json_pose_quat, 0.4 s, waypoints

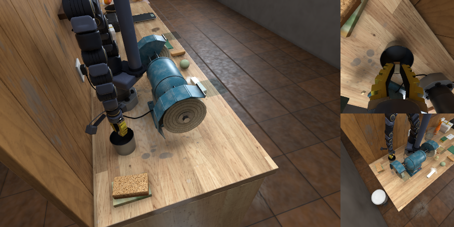R 214 188 107, -3 -6 -100, -17 -98 6, 11. Camera 526 600 630, -61 -38 -70, -47 88 -7
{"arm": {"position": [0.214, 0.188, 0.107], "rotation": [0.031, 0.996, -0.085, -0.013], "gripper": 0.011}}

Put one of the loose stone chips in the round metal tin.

{"arm": {"position": [0.214, 0.186, 0.078], "rotation": [0.033, 0.996, -0.085, -0.009], "gripper": 0.010}}
